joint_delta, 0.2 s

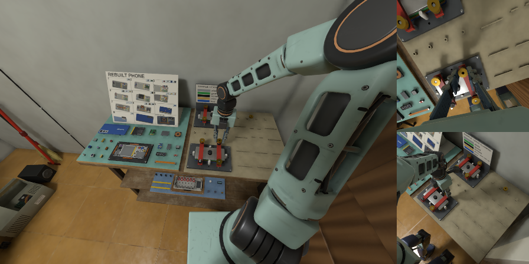R joints 37 28 49 120 -30 45 -137, 439 25 81, 1 0 -100, -22 -98 0, 25. Torso joints 370. Base. Head 0 49. Camera -2 135 639, 66 0 -75, 0 -100 0

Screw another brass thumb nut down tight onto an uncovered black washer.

R496504495502495495505475 B500500500
